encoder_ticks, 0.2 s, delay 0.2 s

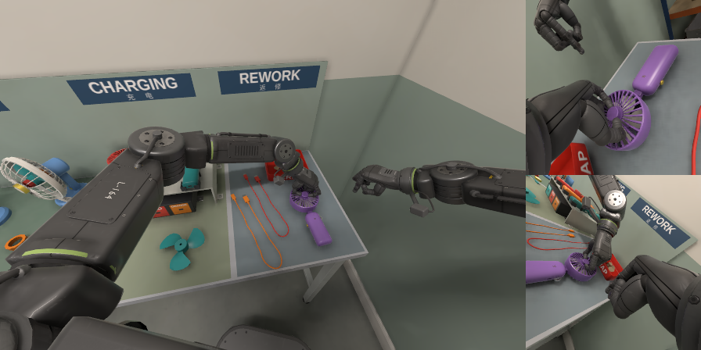R joints 123 56 -146 107 -5 15 96, 524 -188 115, 18 27 -95, 51 79 32, 0, tips 18 37 68, 15 40 104, 5 36 62, -8 33 56, -19 33 50. L joints 87 16 -105 74 117 -43 -43, 537 -51 37, 0 0 -100, -4 100 0, 11, tips 15 -23 89, 15 -54 90, 5 -38 52, -9 -36 47, -18 -35 43. Torso joints 658. Base. Camera 132 14 530, 69 13 -71, 19 -98 0
3447,2685,383,3266,1995,2222,3136,0,18,37,68,15,40,104,5,36,62,-8,33,56,-19,33,50,3037,2233,853,2893,3379,1553,1554,11,15,-23,89,15,-54,90,5,-38,52,-9,-36,47,-18,-35,43,658,0,0,2048

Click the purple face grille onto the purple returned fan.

3452,2687,380,3271,1994,2220,3136,0,18,37,67,14,40,105,5,36,62,-8,33,56,-19,33,51,3081,2260,870,2936,3380,1524,1587,20,14,-15,89,14,-62,90,5,-37,54,-9,-36,48,-18,-34,43,658,0,0,2048
